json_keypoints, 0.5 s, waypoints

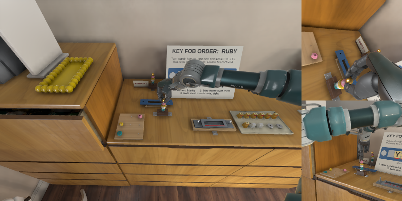R 558 -67 118, 1 -1 -100, 79 62 0, 11, tips 15 33 125, 24 58 126, 7 60 126, -10 42 59, -21 40 54. Base. Head 0 46. Camera 135 -4 546, 70 0 -72, 0 -100 0
{"arm": {"points": [556.8, -65.9, 238.2, 546.0, -76.0, 118.2, 570.0, -57.1, 118.3], "thumb": [15.2, 33.2, 124.7], "index": [23.6, 57.5, 125.9], "middle": [6.5, 60.1, 125.8], "ring": [-9.8, 42.0, 58.9], "little": [-21.5, 40.0, 53.8]}, "base": [0.0, 0.0, 0.000], "head": [0.000, 0.798]}

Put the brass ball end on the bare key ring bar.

{"arm": {"points": [556.2, -66.1, 235.0, 549.0, -72.4, 115.0, 565.4, -60.9, 115.0], "thumb": [15.8, 42.8, 122.2], "index": [22.7, 53.1, 124.5], "middle": [5.5, 54.6, 123.4], "ring": [-9.8, 42.1, 58.6], "little": [-21.2, 40.0, 53.8]}, "base": [-0.1, 0.1, 0.000]}
